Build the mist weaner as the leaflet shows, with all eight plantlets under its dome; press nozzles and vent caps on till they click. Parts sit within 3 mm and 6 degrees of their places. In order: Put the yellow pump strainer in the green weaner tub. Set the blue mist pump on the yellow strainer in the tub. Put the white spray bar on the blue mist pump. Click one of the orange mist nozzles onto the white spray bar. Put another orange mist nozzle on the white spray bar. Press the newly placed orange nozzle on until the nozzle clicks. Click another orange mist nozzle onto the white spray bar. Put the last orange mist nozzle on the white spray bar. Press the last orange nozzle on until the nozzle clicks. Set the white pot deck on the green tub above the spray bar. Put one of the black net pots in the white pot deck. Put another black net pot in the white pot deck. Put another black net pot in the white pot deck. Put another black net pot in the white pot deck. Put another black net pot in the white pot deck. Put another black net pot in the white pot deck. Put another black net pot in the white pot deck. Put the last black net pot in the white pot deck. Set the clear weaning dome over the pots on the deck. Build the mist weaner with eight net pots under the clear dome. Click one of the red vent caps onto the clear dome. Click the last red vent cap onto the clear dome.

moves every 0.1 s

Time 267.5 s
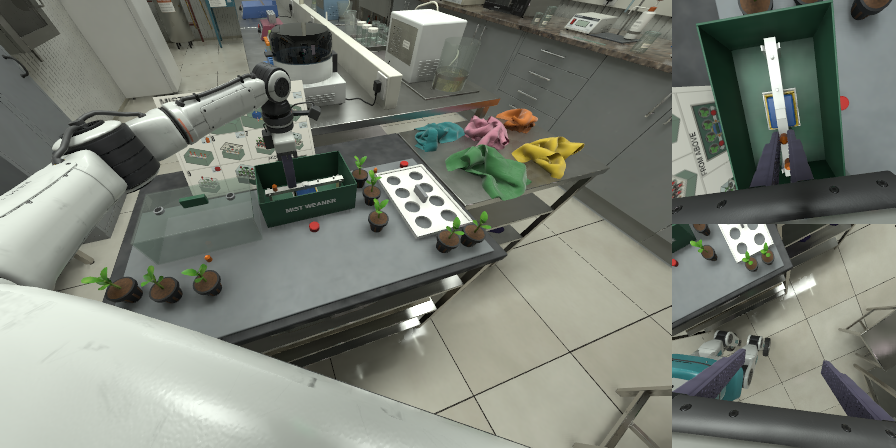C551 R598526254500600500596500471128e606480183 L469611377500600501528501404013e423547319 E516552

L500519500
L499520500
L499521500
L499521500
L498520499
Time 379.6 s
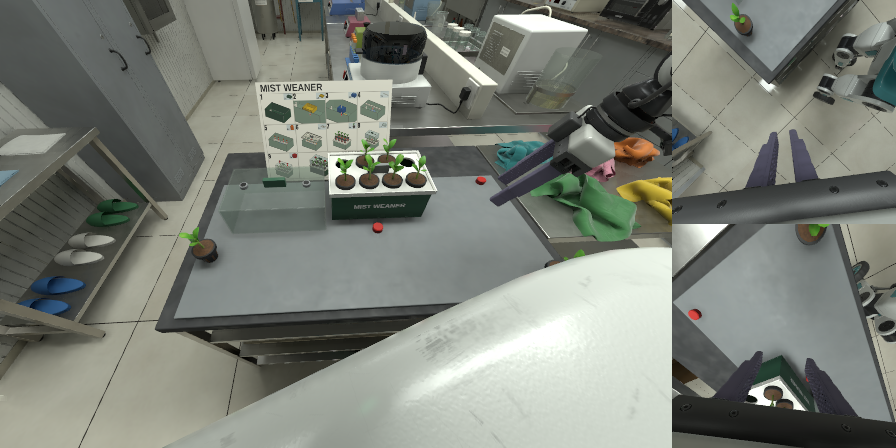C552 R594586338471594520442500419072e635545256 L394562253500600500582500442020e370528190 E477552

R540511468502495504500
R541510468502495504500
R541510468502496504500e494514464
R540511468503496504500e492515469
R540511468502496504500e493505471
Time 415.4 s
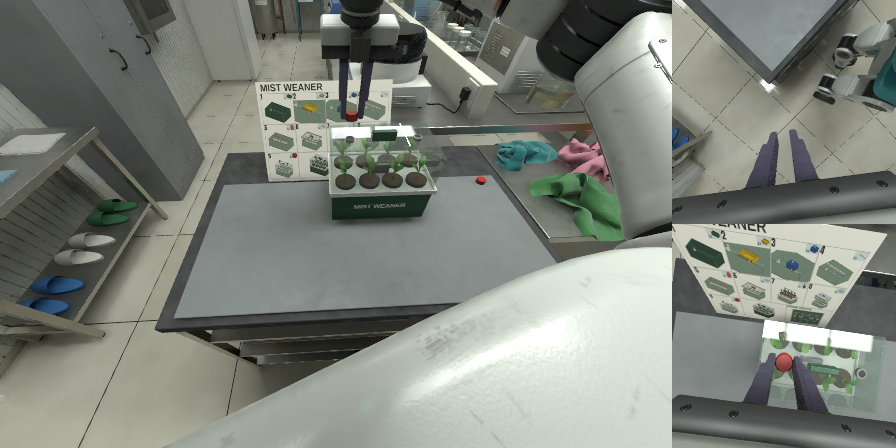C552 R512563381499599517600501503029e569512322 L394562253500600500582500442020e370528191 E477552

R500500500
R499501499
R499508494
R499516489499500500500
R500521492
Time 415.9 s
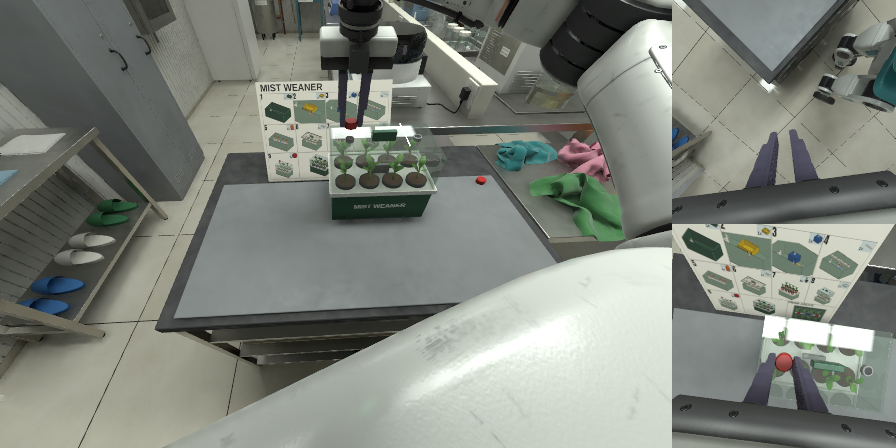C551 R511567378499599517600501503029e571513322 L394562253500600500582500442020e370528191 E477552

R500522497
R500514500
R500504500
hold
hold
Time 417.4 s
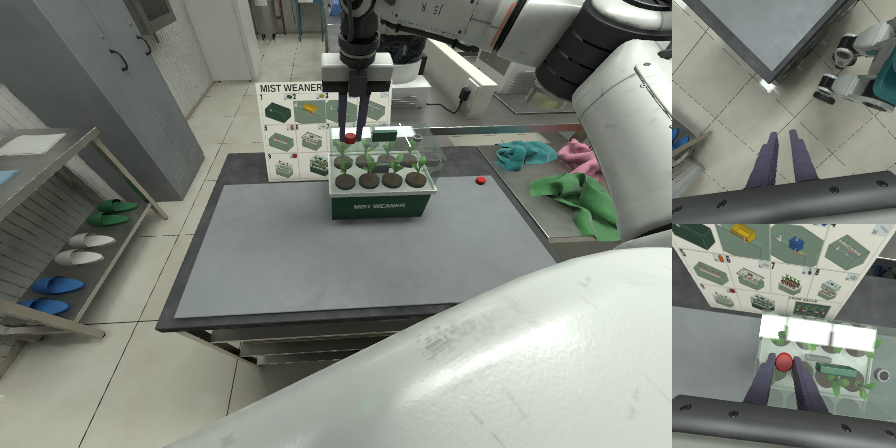C551 R511575378499599517600501503029e573517323 L394562253500600500582500442020e370528191 E477552

R500510500
R500511500
R500512500
R500514500
R500515500
R500515500
hold
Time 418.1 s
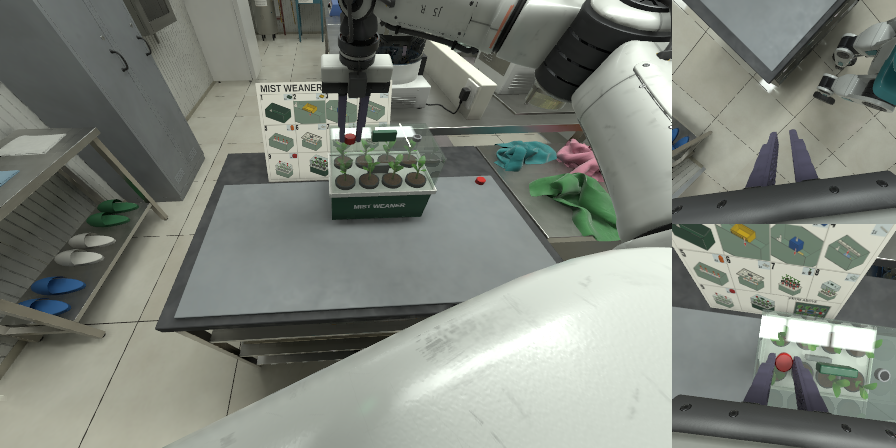C551 R511576378499598518600501503029e573517324 L394562253500600500582500442020e370528191 E477552

hold
R500508500
R500503500
R500501500
R500500500499500500510
R500500500500500500507
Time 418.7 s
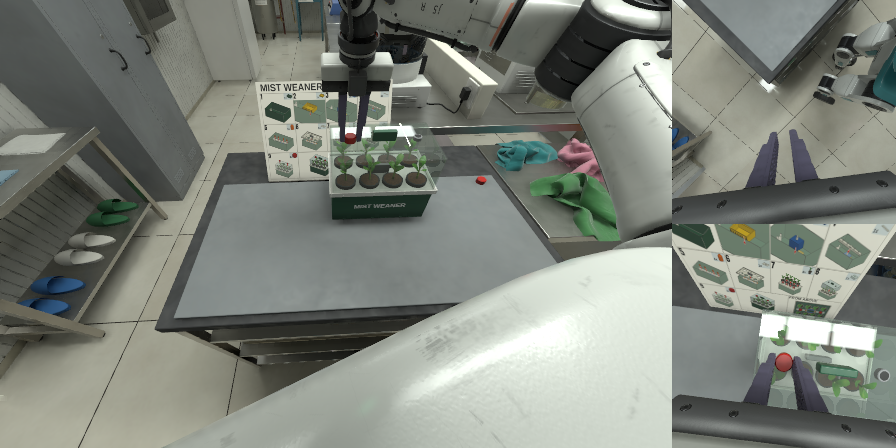C552 R511575378499599516600500503029e573517323 L394561253500600500582500442020e370528191 E477552

hold
R500499500
R500499500
hold
hold
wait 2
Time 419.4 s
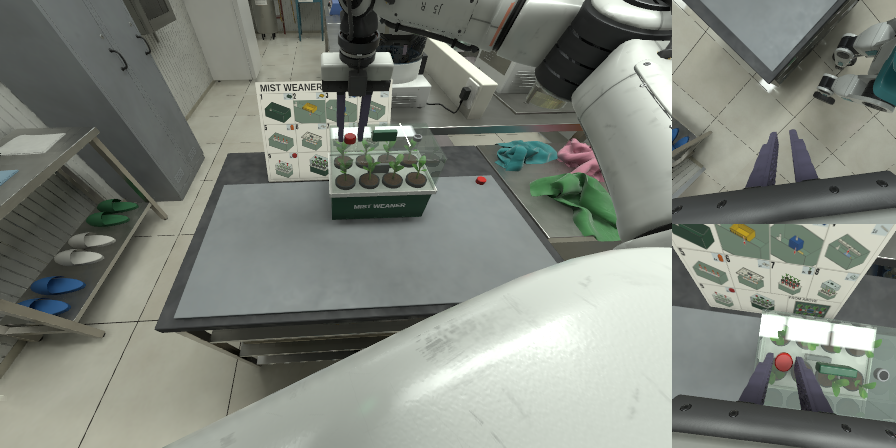C552 R511575378499599517600500503036e573517323 L394562253500600500582500442020e370528191 E477552

R501487500e498492499
R505474501e499485497
R520471503501502500500
R538476507501505500510
R549486509502507500500
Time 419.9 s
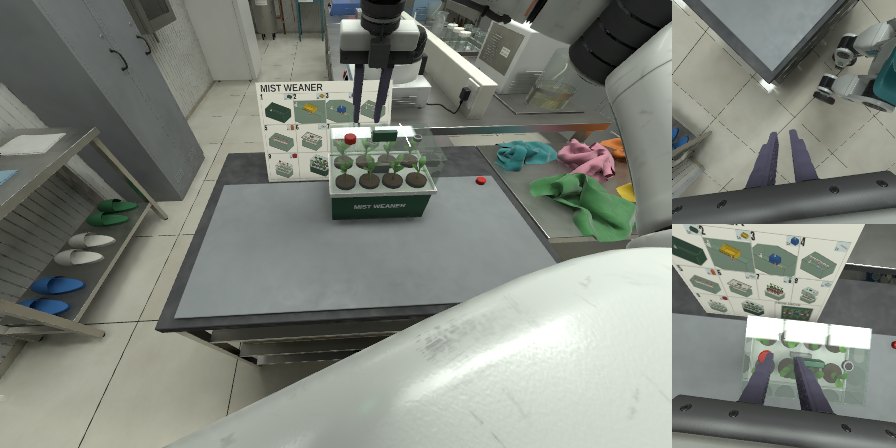C552 R523563380500598518600501498036e578512321 L394562253500600500582500442020e370528191 E477552

R553495510502507500500
R553499510502507499500
R553500510502507499500
R553502510503507499500
R553505509503507499500
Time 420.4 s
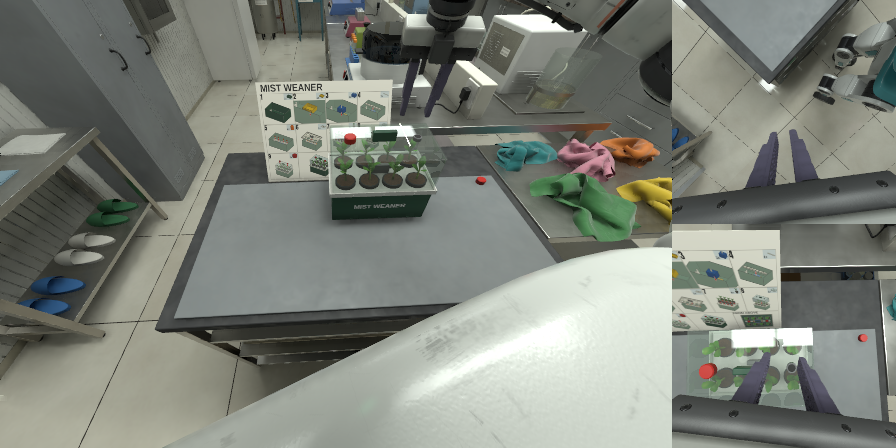C552 R552563385503597523599500485046e596515314 L394562253500600500582500442020e370528191 E477552

R553507509502506499500
R552510510502506499500
R551515510502507500500e521509487
R550519509502507499500e519508487
R547523508502506499500
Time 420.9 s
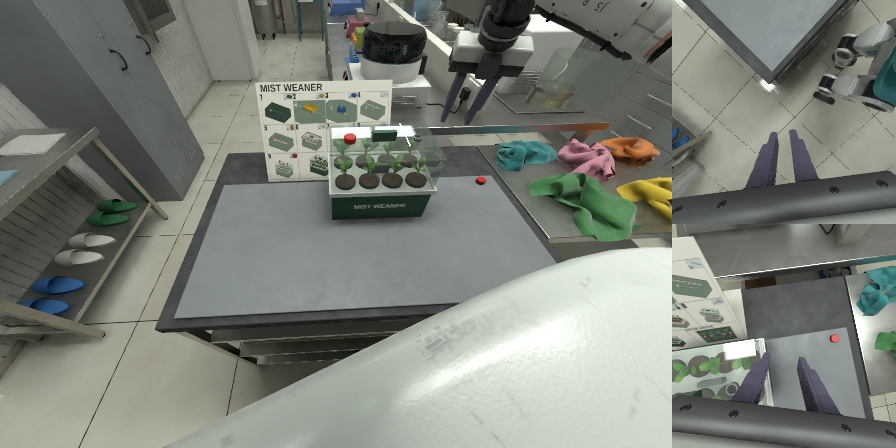C552 R581571389507596526596500473046e608520307 L394562253500600500582500442020e370528191 E477552

R544528508502506499500
R541534508502505499500
R539536507502505499500
R538537507502505499500
R537537507502505499500
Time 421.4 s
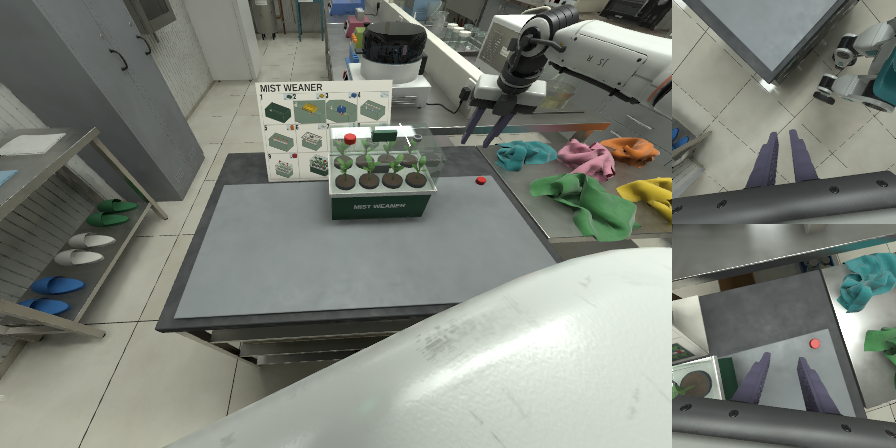C552 R603590393511595528593500464046e614527302 L394562253500600500582500442020e370528191 E477552

R537538507502505499500
R537538507502505500500
R537537506502504500500
R536536506502504499500
R531531506502504499500
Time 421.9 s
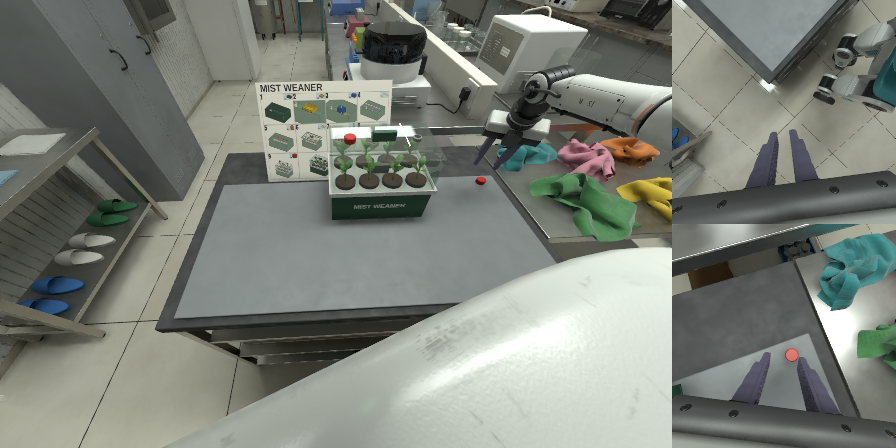C552 R623611396514595529590500456046e615534302 L394562253500600500582500442020e370528190 E477552

R523523505502503499500
R512512502501502499500
R504503500
hold
hold
R499508501
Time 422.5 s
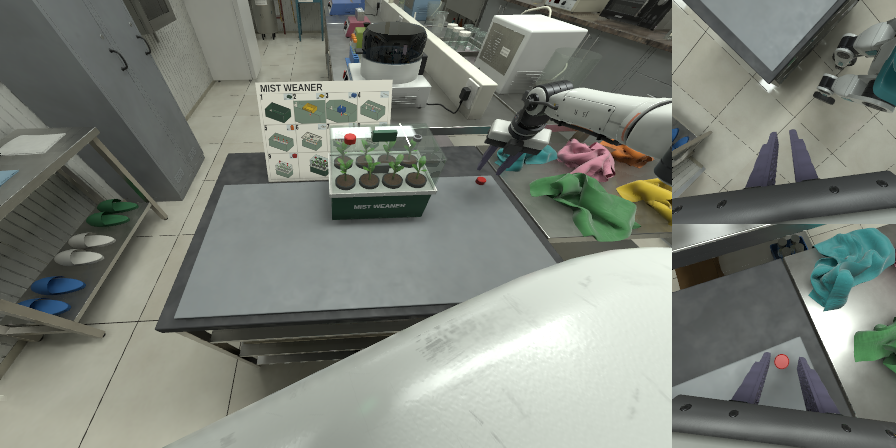C552 R628615397516594530588500453046e613536303 L394562253500600500582500442020e370528191 E477552

R499516501
R498521501
R499521501
R500517500
R500511500
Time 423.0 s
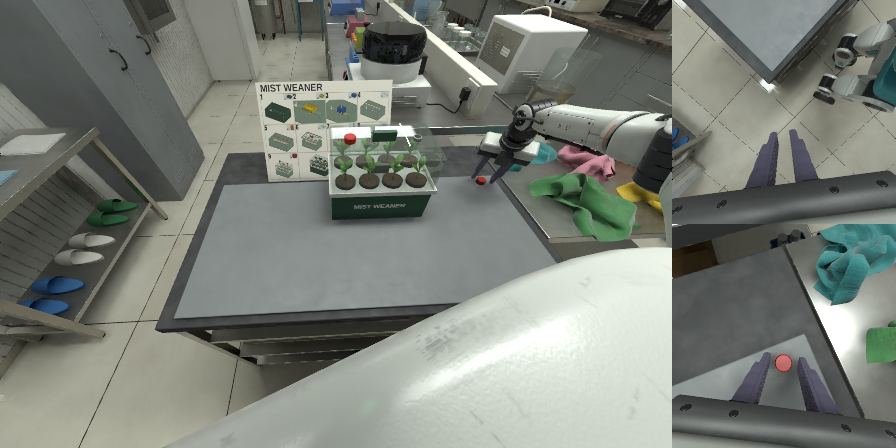C552 R628625397516594530588500453046e611540305 L394562253500600500582500442020e370528190 E477552

R499505500
hold
hold
R501500500500500500460
R500500500500500500460
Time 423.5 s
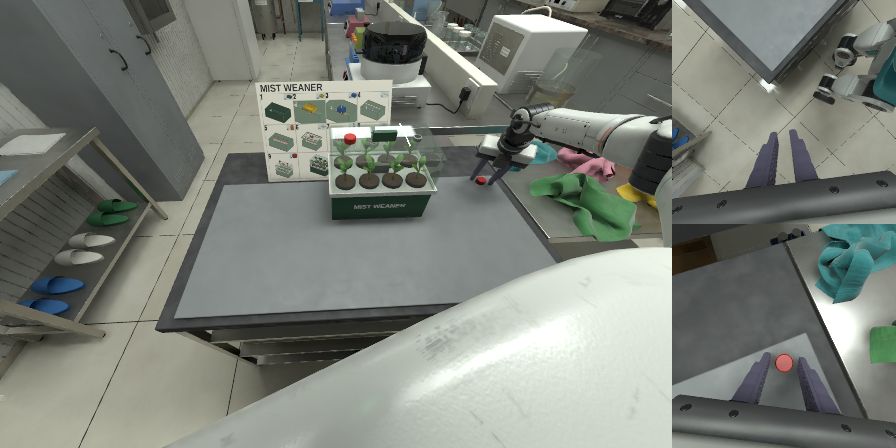C552 R628627397516594530589500453046e611540306 L394562253500600500582500442020e370528191 E477552

R500500500500500500460
R500500500
R500500500500500500465
hold
hold
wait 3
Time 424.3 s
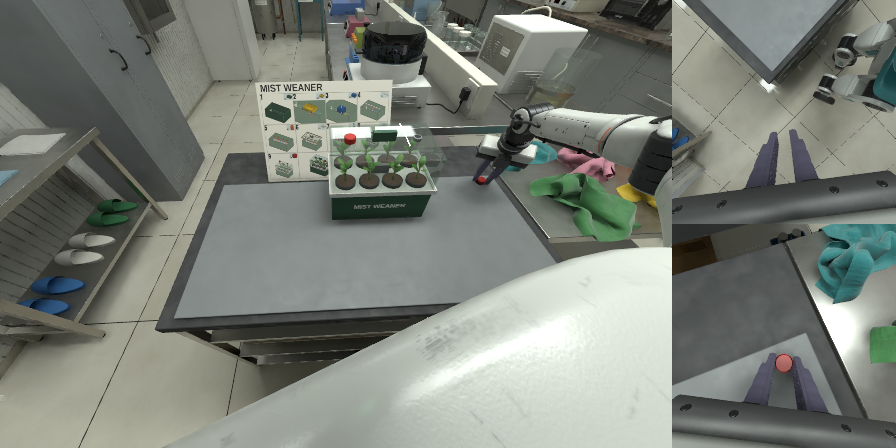C552 R628627397516594530589500453028e611540306 L394562253500600500582500442020e370528191 E477552

R497487499e504490497
R492473498500501500500
R482463496500502500500
R473459494500503500500
R467459493500504500500
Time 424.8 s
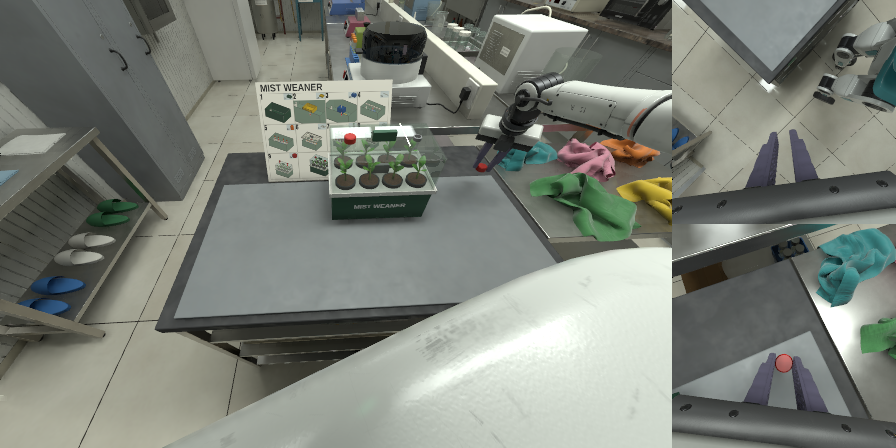C552 R618609395517594530587500450028e615533302 L394562253500600500582500442020e370528191 E477552

R464461492499504500500
R463462492499504500500
R463462493500504501500
R463462492500504501500
R462462492499504500500
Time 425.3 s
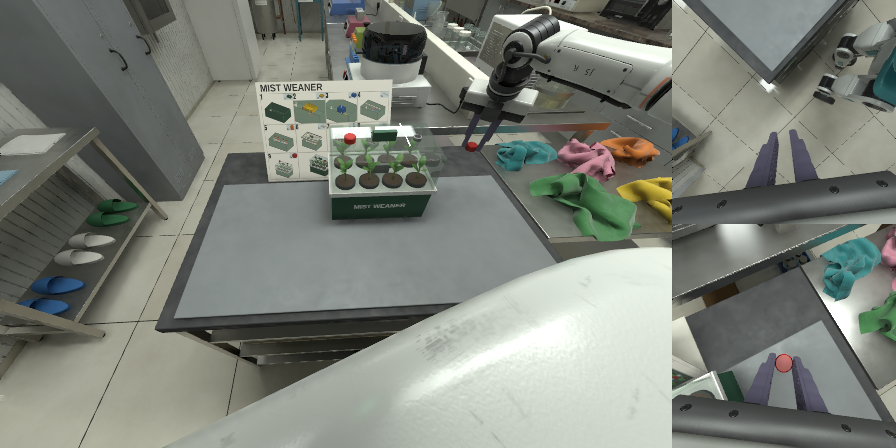C552 R598588391519594529583501444028e614528302 L394562253500600500582500442020e370528191 E477552

R462462492499504500500
R463462492499505500500e485483511
R462464492499505500500e483480510
R460468492500504500500e481483512
R455479490500505500500
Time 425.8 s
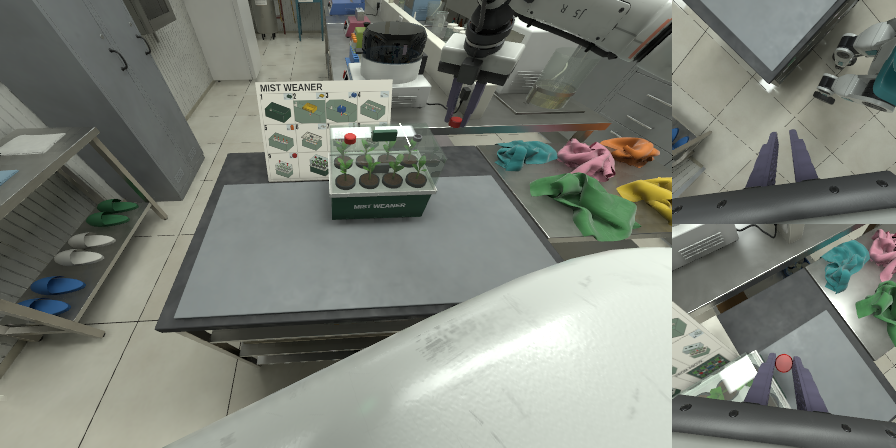C552 R576569387522594527577500437028e606519308 L394562253500600500582500442020e370528191 E477552

R452491489500505500500
R457498491499505500500
R467499493499504501500
R482500496
R495500499
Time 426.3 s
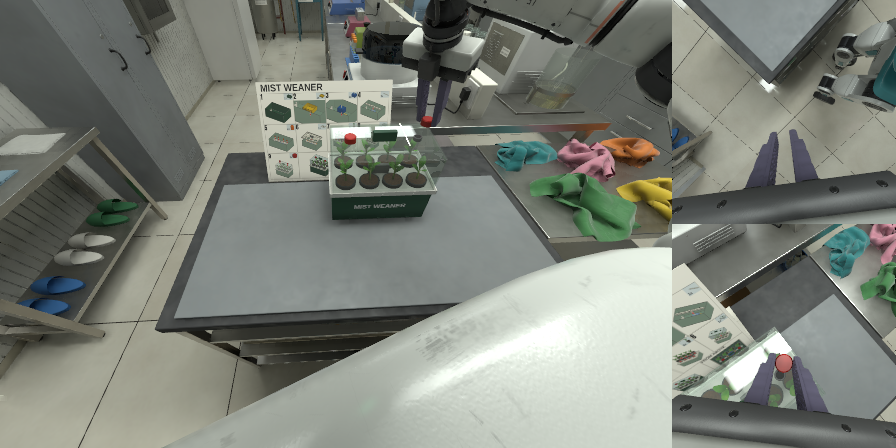C552 R559567383523594524573500432028e596516314 L394562253500600500582500442020e370528191 E477552

R500501500500500500500
hold
hold
R494502495
R489504490
